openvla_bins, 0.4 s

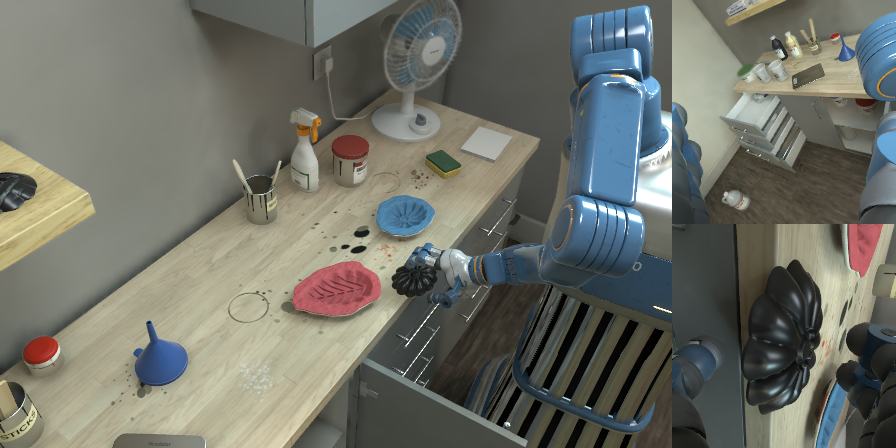R 192 116 1225, -75 19 64, -46 -84 -29, 76, tips 0 -50 116, 15 48 117, -15 48 117. L 516 29 612, -97 21 9, 3 -29 96, 115, tips 0 72 116, 15 -71 117, -15 -71 117. Camera 912, 1 -75 -66

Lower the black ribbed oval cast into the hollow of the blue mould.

128 129 129 128 128 128 91 128 139 128 128 118 128 128 118 128 128 128 128 128 128 128 255 128 128 128 128 128 128 128 128 128
